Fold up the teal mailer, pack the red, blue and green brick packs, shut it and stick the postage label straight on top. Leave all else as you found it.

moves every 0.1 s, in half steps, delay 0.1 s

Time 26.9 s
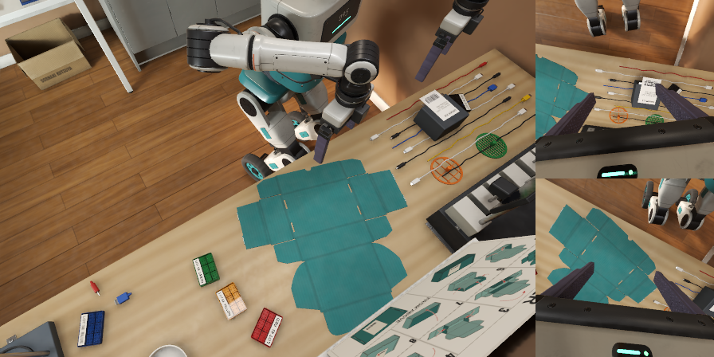C563 R543676363500600500564500577128e470615380 L617669425500600500564500576128e629615497

hold
B497500500
B488500500
B477500500
B465500500
B455500501
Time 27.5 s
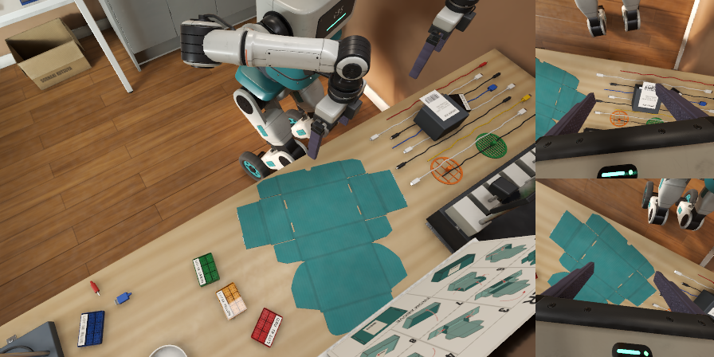C563 R538676367500600500564500577128e466615383 L611669429500600500564500576128e626615501

B448500501
B443500501
B439500500
B436500500
B437500501
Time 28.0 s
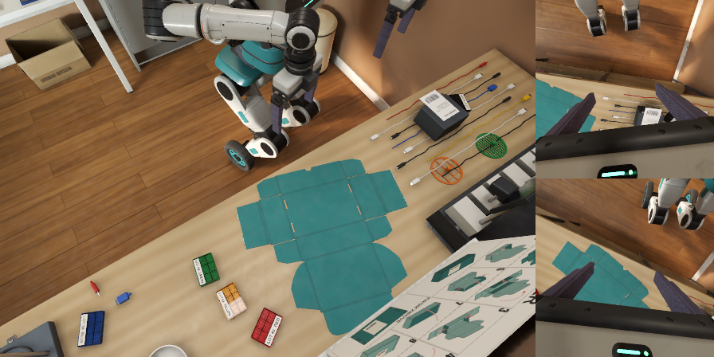C563 R514676388500600500564500577128e444615402 L587669450500600500564500577128e603615520

B440500501
B445500501
B452500500
B461500500
B470500500
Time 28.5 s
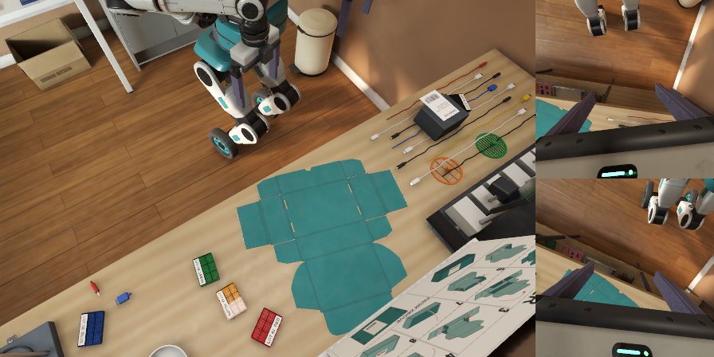C563 R489676409500600500564500577128e416616425 L562669471500600500564500577128e575615544

B481500501
B492500500
B499500495
B501500485
B501500474
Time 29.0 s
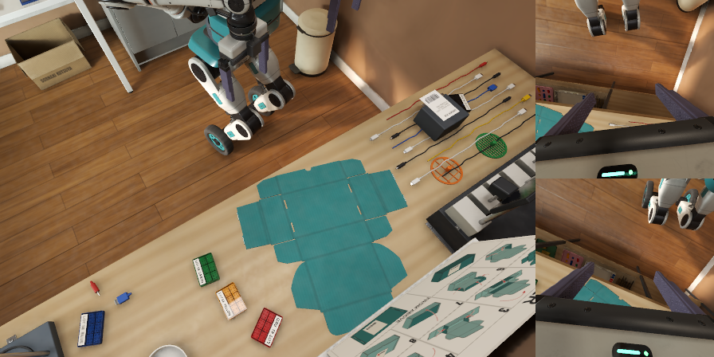C563 R484676412500600500565500576128e412616429 L558669473500600500565500576128e571615547

B500500464
R497500499 L499500498 B499500454
B499500445
L497500499 B500500438
B500500433
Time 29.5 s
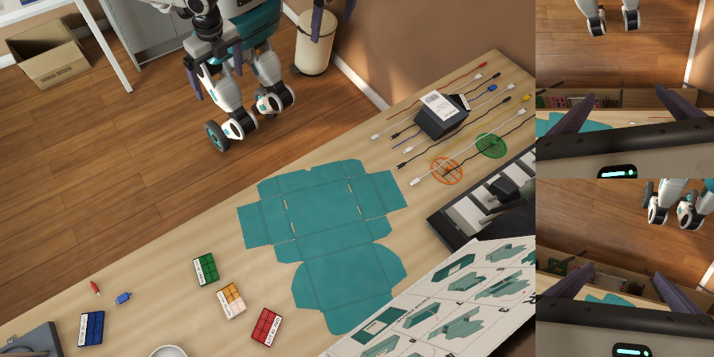C563 R462676411500600500577500564128e396616439 L545669459500600500577500564128e571615531

B500500428
R498500501 B500500425
B500500424
B500500425
B500500427
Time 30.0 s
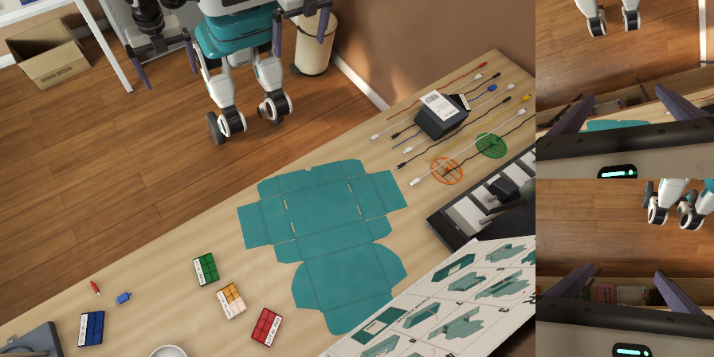C563 R426676418500600500592500539128e370616463 L520669440500600500592500539128e565615502

B500500431
B500500437
B500500443
B500500451
B500500461
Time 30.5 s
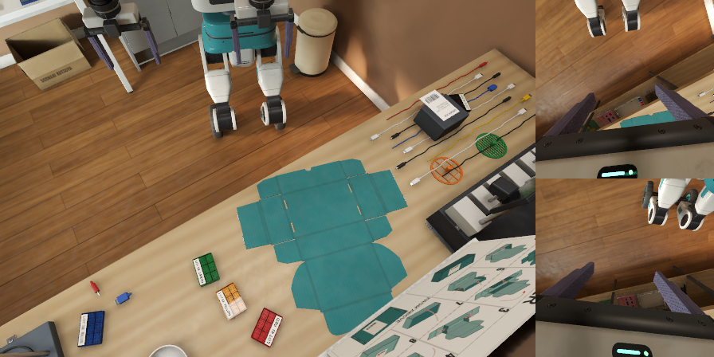C563 R398676433500600500599500515128e355616491 L494669431500600500599500515128e552615479

R502500499 B500500471
B500500481
R502500499
R502500499 L503500501 B505500501
B515500507
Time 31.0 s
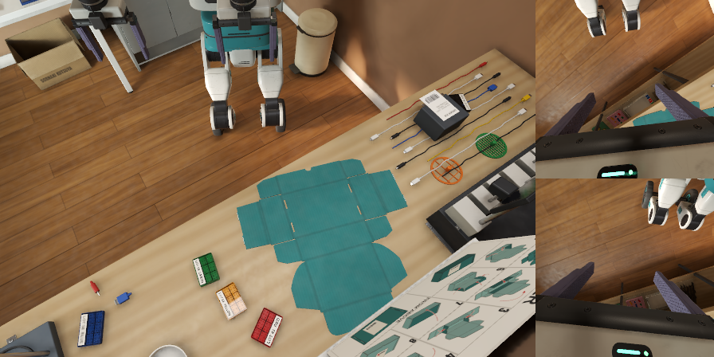C563 R390676438500600500600500508128e351616503 L485669429500600500600500508128e546615471

B528500511
B539500514
B547501517
B554501521
R502500499 L502500499 B559501523
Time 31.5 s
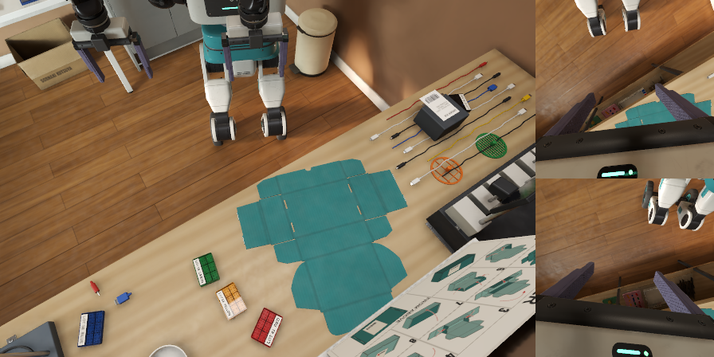C563 R399676411500600500599500514128e356616472 L495669408500600500599500514128e553615453

B563501524
B563502524
R502500499 B562502524
B558501523
B552501520
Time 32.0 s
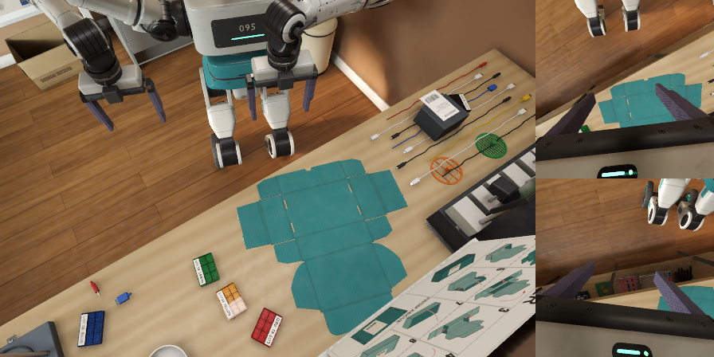C563 R414676374500600500598500522128e365615435 L510669379500600500598500522128e562615432

B544501517
R499498503 B535500514
B525500510
B514500505
hold
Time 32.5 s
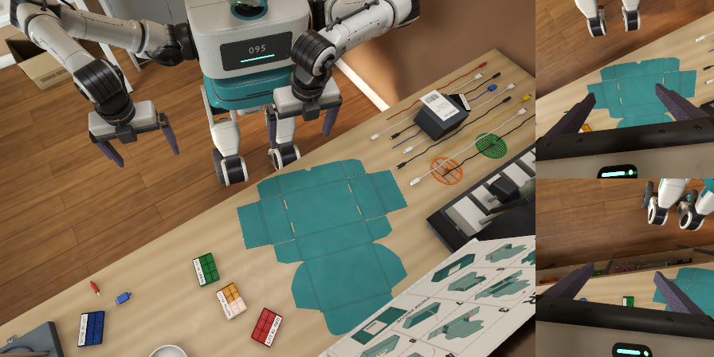C563 R425676350500600500596500528128e374615405 L521669360500600500596500527128e572615414

hold
hold
hold
hold
hold
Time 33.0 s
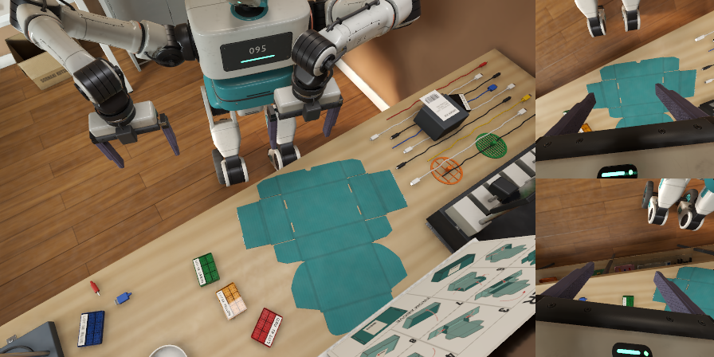C563 R425676351500600500596500528128e374615405 L520669361500600500596500527128e571615414

hold
L499502498
L498504492497502502500
L494508485493504504500
L492514477491506505500e509516492
L487518468487508505500e512524489
L484518459482510508500e516526488
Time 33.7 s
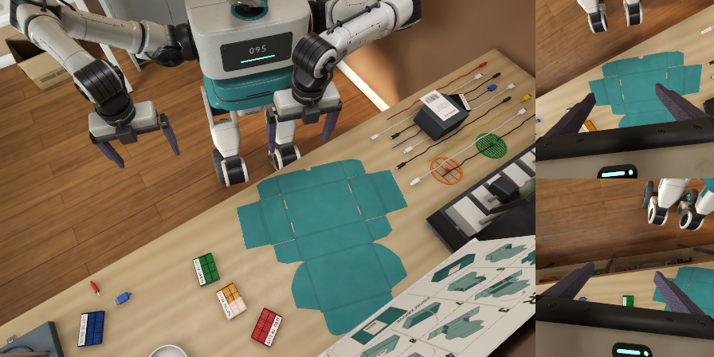C563 R425676350500600500596500528128e374616405 L519671357497600494597504524128e573618412

L478518453478512510500e520532487
L474516446473514513500e523536487
L469514440469516515500e525540488
L465506433463518516500e527546487
L464496428459520516500e527552487
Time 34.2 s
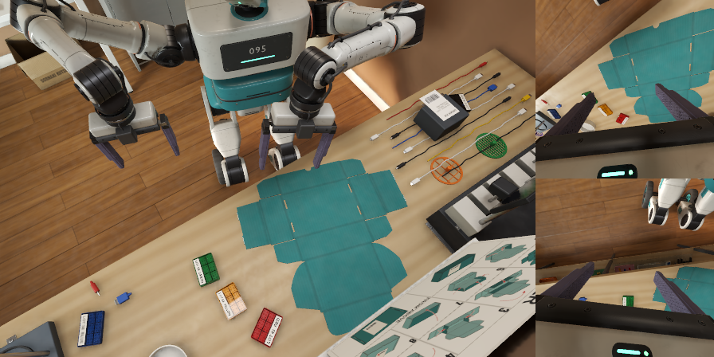C563 R425676350500600500596500528128e374615405 L513675344486596474598517510128e578626409

L466484427455522518500e532558491
L468472426449524519500e534562495
L470458430444524518500e536566498
L475440436438522516500e536570503
L485422444434520514500e532574505
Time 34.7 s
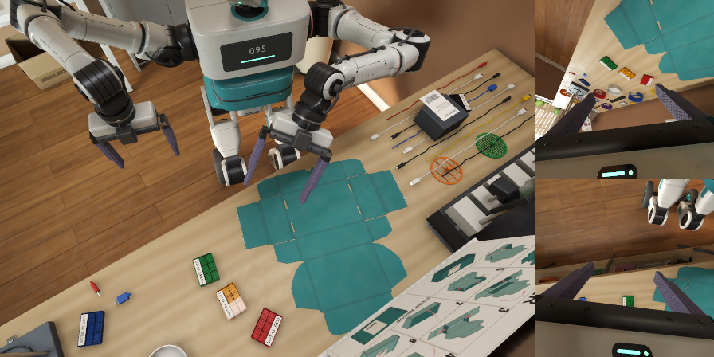C563 R425676350500600500596500528128e374615405 L503668321460567437592530473128e588646407

L497410458429518512500e534578511
L509398472423516511500e536580519
Re498502501 L524392489420512504500e534580524
L545396502414506491500e530578529
L565408514410500475500e534578540
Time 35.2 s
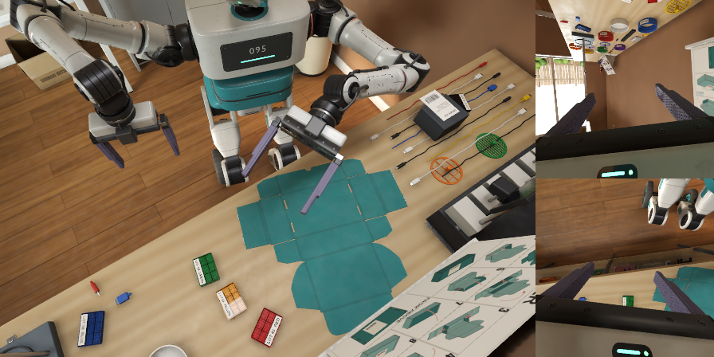C563 R425676350500600500596500528128e374616405 L505641314445509417584504446128e597668413

L575426527410492461500e533572546
L574442541408484451500e531568551
L565458558409480443500
L549476571411478440500
L533496580415476435500
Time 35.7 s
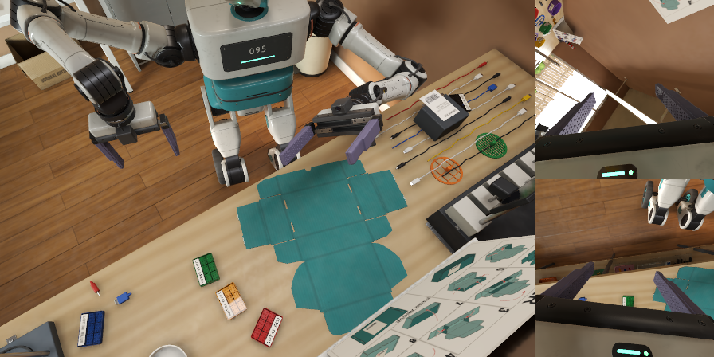C563 R425676350500600500596500528128e374616405 L524624325446463424570430485128e606684428

L517516584419474429500
L502534586422476427500
L491554583426480425500
L483574576431482422500
L477590570435486422500e513516559
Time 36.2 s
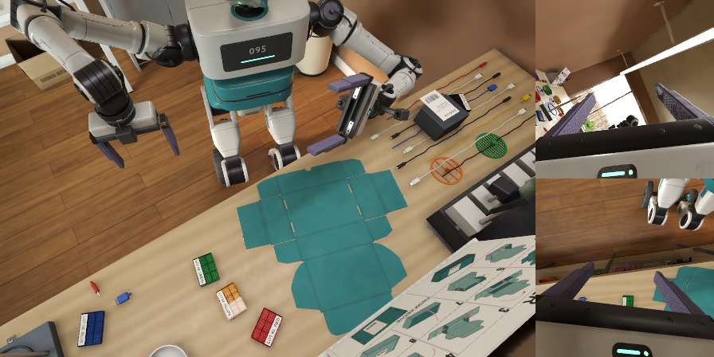C563 R425676350500600500596500528128e374616405 L526631347432456442512415551128e610693442

L479602565443490422500e509516557
L484612557448494424500e507510553
L490618552453498423500e509500548
L496620546457502428500e508496543
L505618541465506433500e508492539
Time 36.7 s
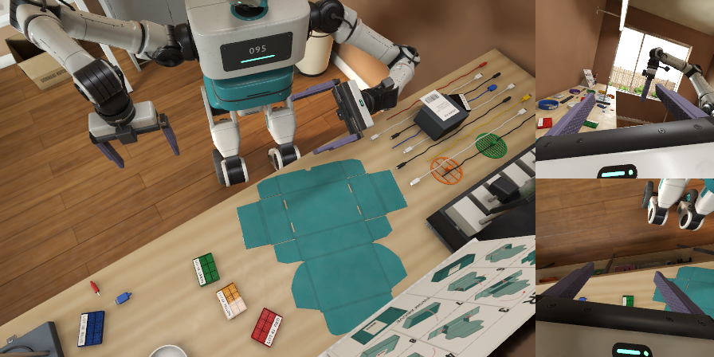C563 R425676350500600500596500528128e374616405 L521663366413491452456474586128e613696461

L512610537469508437500e506492536
L517602534474508441500e504494532
L522590531480510447500e505492525
L524578526484510454500e505490520
L523566521487510461500e505490518
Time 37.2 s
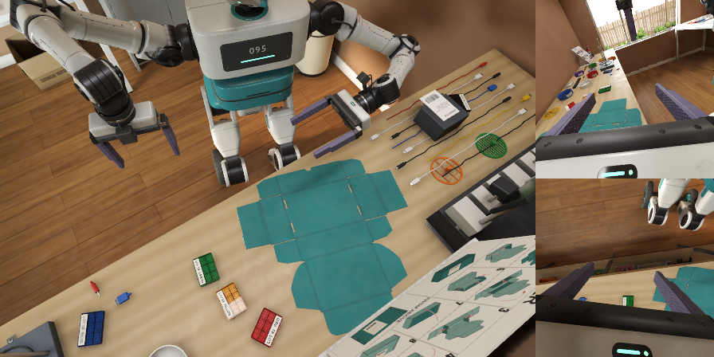C563 R425676350500600500596500527128e374616405 L526692375415529456462523590128e615693470

L521554521491508468500e503492514
L518540515494506476500e501494511
L514528508496504484500e501496506
L507516505498502492500
L504506503500502496500
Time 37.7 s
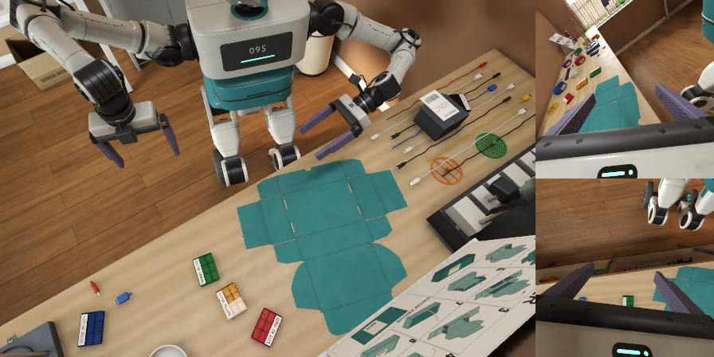C563 R425676350500600500596500528128e374616405 L531704379421546458474537589128e615692473

hold
hold
hold
hold
R500502500499502498500
R497502499500504496500
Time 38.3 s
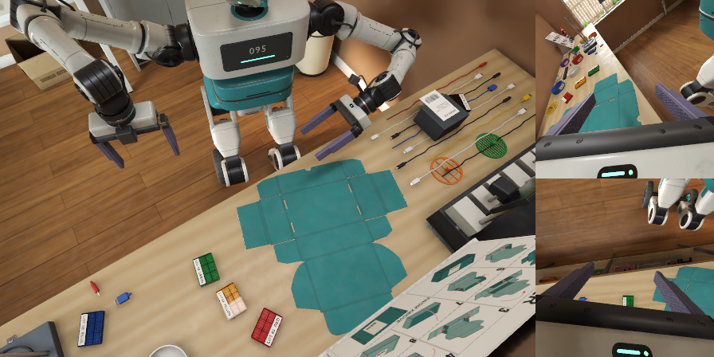C563 R425676350500600500596500527128e374616405 L531704380422547459475537589128e615692473

R496504497500508491500
R495506496498512488500
R495508496496514484500
R498510497496516481500
R502512495499518478500
